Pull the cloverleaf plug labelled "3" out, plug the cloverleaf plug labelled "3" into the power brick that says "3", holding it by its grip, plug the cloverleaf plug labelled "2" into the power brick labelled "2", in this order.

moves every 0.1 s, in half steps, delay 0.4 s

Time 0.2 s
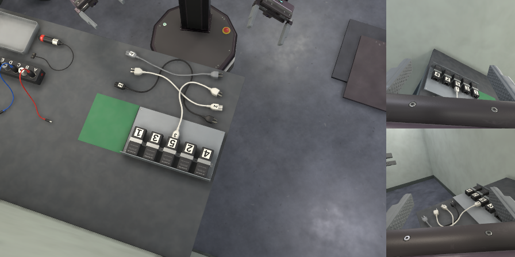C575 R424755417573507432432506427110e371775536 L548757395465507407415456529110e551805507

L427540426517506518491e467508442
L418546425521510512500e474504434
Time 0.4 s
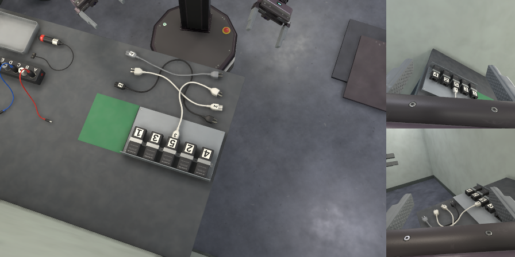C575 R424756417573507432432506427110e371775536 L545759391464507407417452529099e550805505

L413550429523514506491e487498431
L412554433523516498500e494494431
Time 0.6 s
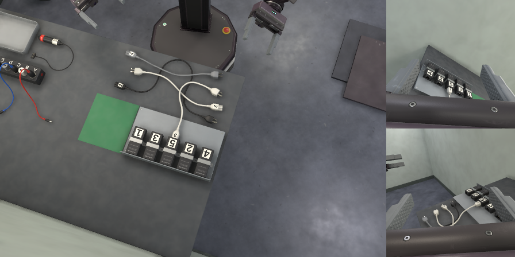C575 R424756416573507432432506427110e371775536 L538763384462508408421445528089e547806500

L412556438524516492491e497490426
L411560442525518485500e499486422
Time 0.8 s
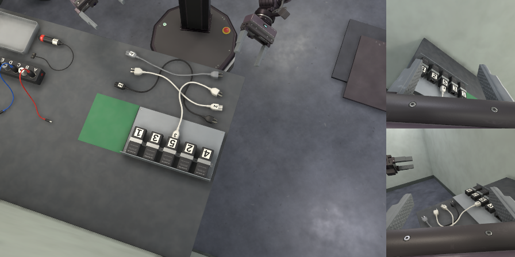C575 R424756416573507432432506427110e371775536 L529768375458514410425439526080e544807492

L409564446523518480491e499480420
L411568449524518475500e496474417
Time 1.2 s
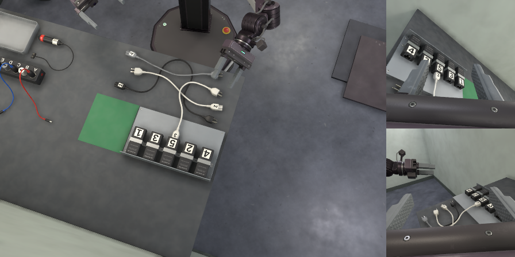C575 R424756416573507432432506427110e371775536 L509780361448531420425438524062e543805477

L425580454521518454500e486452413
L432582454519514450500e482442413
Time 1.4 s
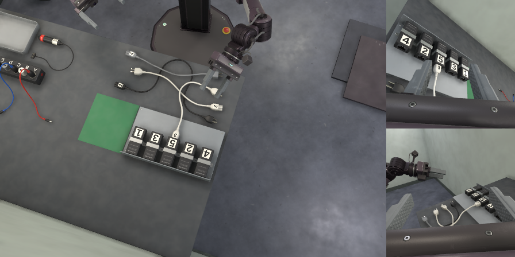C575 R424756416573507432431506427110e371775536 L498788355446543427421443524053e542802468

L441582455519512447500
L456574461515508450500
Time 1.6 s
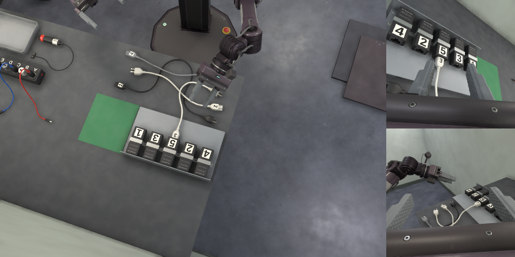C575 R424756416573507432431506427110e371775536 L489796349449557435415453526046e541798459

L469560467510506456497
L482542476507504468497
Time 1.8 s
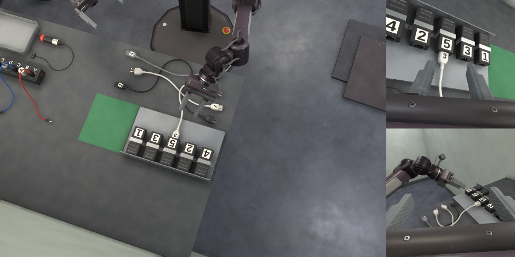C575 R424756416573507432431506427110e372775536 L481806344457570443410468528046e539792449

L491524484505502479497
L496510495502502489497
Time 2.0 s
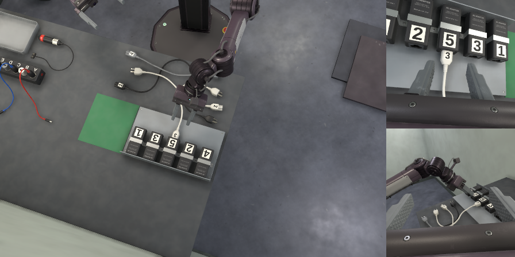C575 R424756416573507432431506427110e372775537 L475814339470581449406484530046e536784441

L500502500501500496500
hold
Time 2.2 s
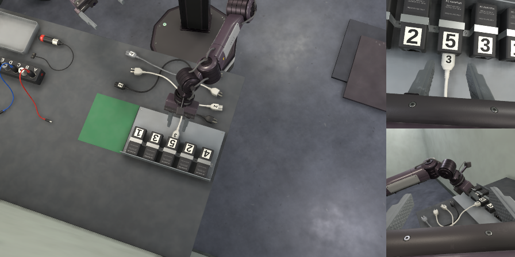C575 R424756416573507432432506427110e372775537 L473820336480585452405495531046e532778436

hold
hold
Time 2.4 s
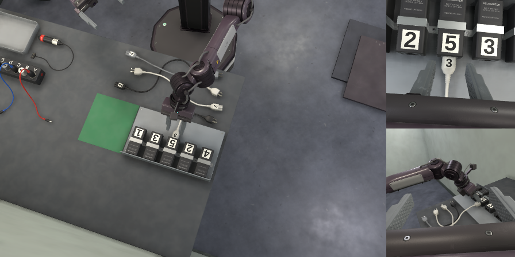C575 R424756416573507432432506427110e372775537 L472821335484587453405500532043e530776434

hold
hold
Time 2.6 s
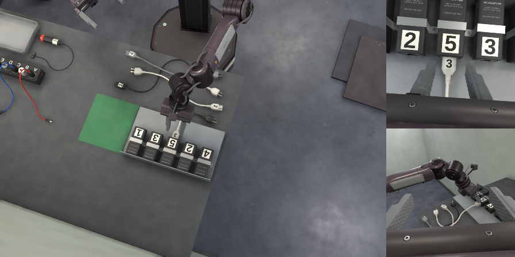C575 R424756416573507432432506427110e372775537 L472821335485587453405500531043e530775434

hold
L504498505
L506496506
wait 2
L502500501499500502492
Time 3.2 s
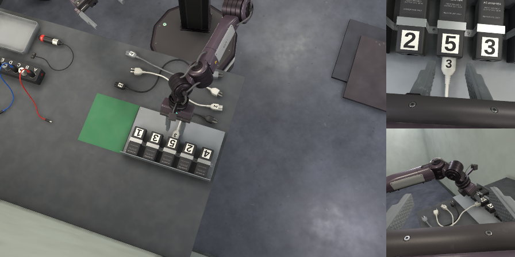C575 R424756416573507432432506427110e372775537 L472821335485587453405500531043e530776434

L501508498
L502520497
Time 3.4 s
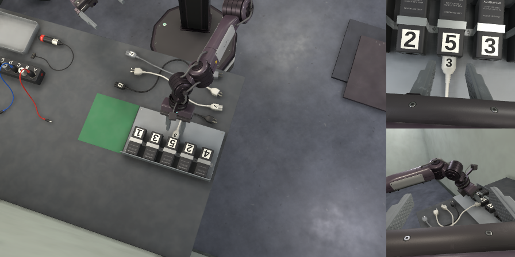C575 R424756416573507432432506427110e372775537 L472821336485587453405500531043e530776434

L502532494
L502540494
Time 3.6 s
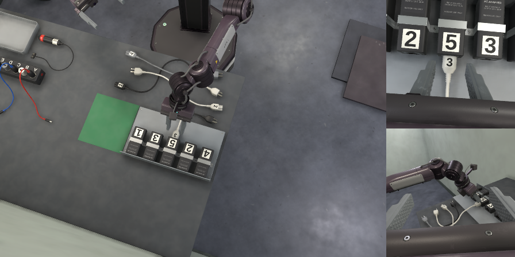C575 R424756416573507432432506427110e372775537 L472821335484587453405500531043e531776434

L501532496
L501520498
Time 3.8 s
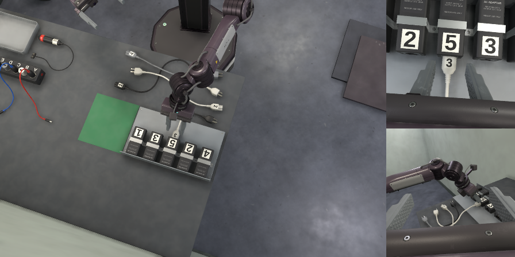C575 R424756416573507432432506427110e372775537 L472823335484587452405500531043e530776434

L502508501
hold
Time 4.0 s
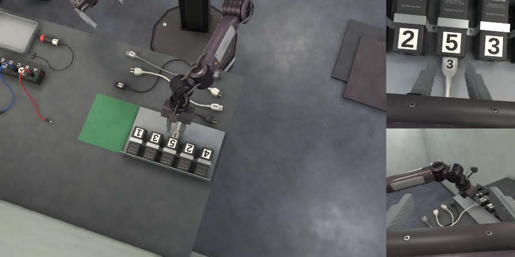C575 R424756416573507432432506427110e372775537 L472827334484587453405500531035e530775434

hold
L502498501500500500465
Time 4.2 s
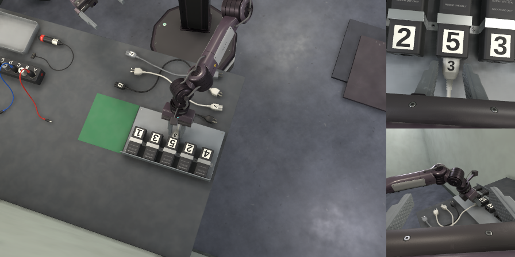C575 R424756416573507432432506427110e372775537 L472830333484587453405500531035e529775434

hold
hold
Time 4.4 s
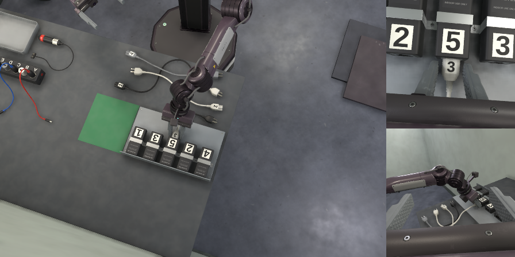C575 R424756416573507432432506427110e372775537 L472831333484587452405500531035e529775434

hold
hold
hold
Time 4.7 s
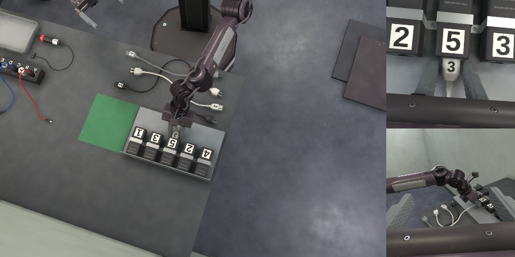C575 R424756416573507432432506427110e372775537 L472831333484587453405500531035e529775433

hold
hold
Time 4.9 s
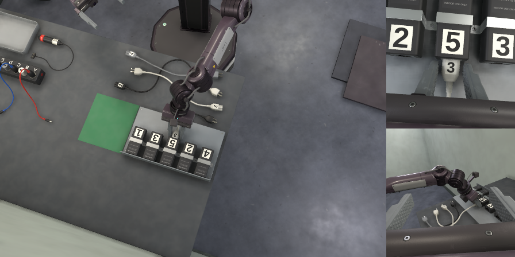C575 R424756416573507432432506427110e372775537 L472831333484587452405500531034e529775433

L505498513
L509498523
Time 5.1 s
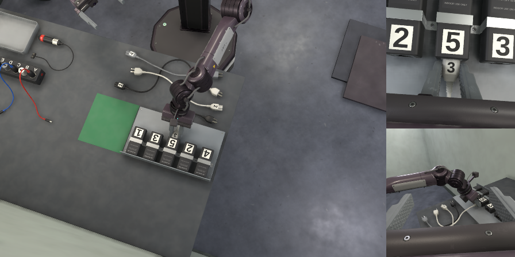C575 R424756416573507432432506427110e372775537 L472831333484587452405500531023e529775433

L513498535500500500500
L512498547e516532523
L493496546
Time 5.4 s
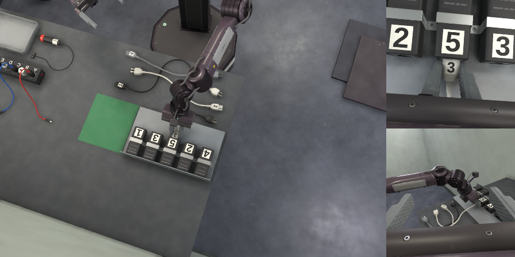C575 R424756416573507432432506427110e372775537 L472831333484586452405500531023e530775434

L465498534
L442502526
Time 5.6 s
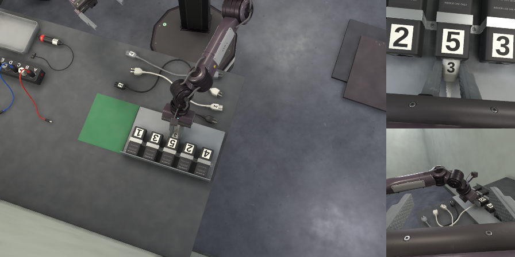C575 R424756415573507432432506427110e372775537 L472831334484586451405500531023e532778435

L432502519501502498500
R502498501 L447498507
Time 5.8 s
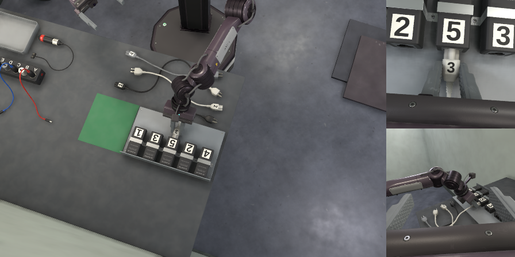C575 R424755417573507432432506427110e372775537 L473831340484586452405500531023e534782439

L469496496
L489496495
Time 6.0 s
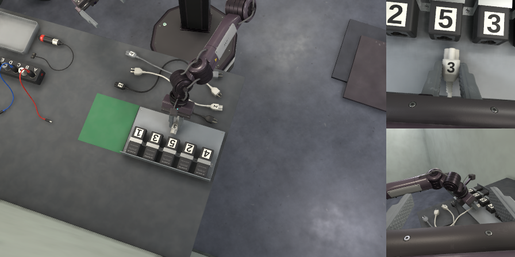C575 R424755417573507432432506427110e372775537 L468831343484586452405500531023e531782439

R505498503
hold
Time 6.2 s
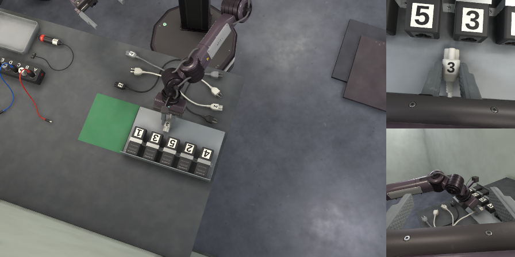C575 R424756416573507432432506427110e371775536 L460832344484587453405500532023e526780438

hold
hold
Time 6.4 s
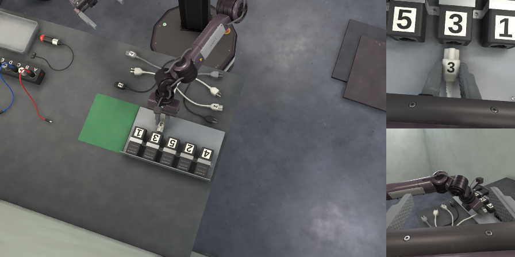C575 R424756417573507432432506427110e372775537 L458831343484587453405500532023e525778437

hold
hold
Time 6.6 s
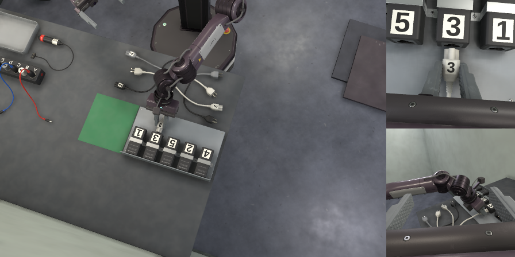C575 R424756417573507432432506427110e372775537 L458831343484587452405500532023e525778437

L501498498499500502500
L502498494
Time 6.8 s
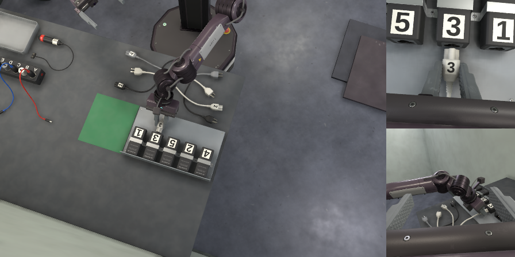C575 R424756416573507432432506427110e372775537 L457831343484587452405500532023e525778437

L500496490
L498496489
L496498485
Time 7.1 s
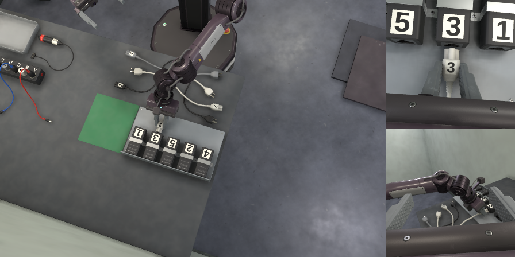C575 R424756417573507432432506427110e372775537 L457831343484586452405500532023e525778437

L495498479
L494498477
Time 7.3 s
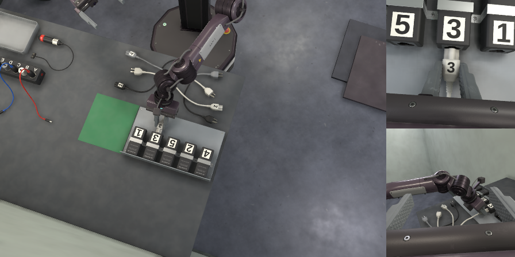C575 R424756417573507432432506427110e372775537 L457831342483586452405500532023e524777436

L494498474
L493498471
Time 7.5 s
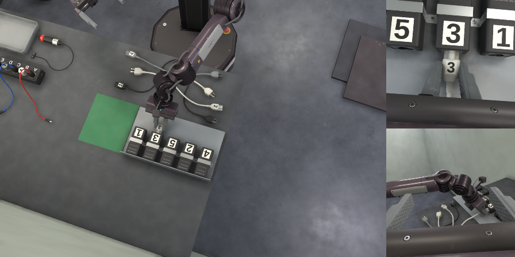C575 R424755417573507432432506427110e372775537 L457831340484586452405500532023e522775435

L494498477
L497498483
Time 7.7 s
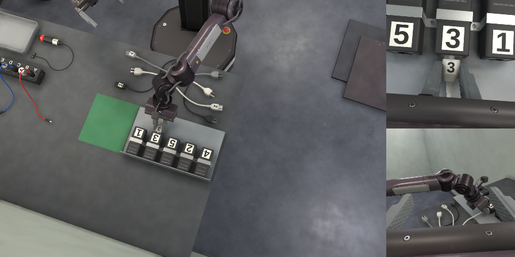C575 R424755417573507432432506427110e372775536 L456831339484587453405500532023e520772434

L500498490
L501498498495500504500
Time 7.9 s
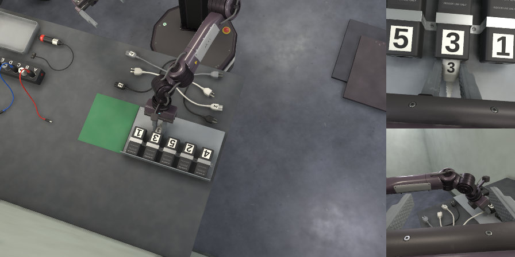C575 R424755418573507432432506427110e371775536 L456831338485587454405500532023e517769433

L504498505
L503496507
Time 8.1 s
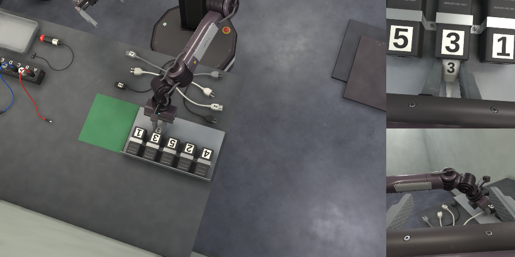C575 R424755417573507432432505427110e371775536 L456831338485587454405500532023e517769433

L503496507
hold
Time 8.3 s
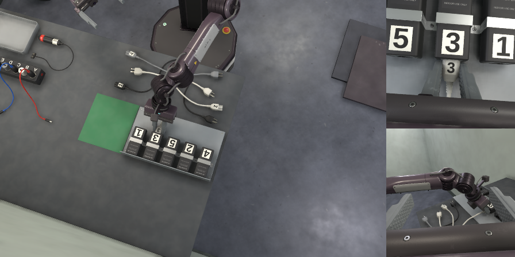C575 R424756416573507432432506427110e371775536 L456831338484587454405500532023e519771433

hold
L504496505500500500519
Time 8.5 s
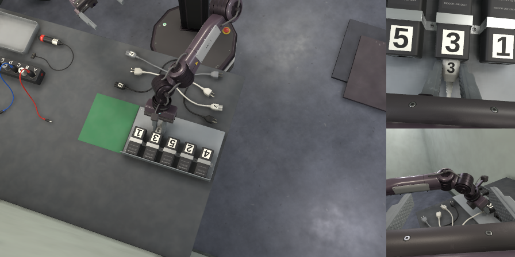C575 R424756416573507432432506427110e371775536 L456831338484587453405500532023e520773434

L503496502
hold
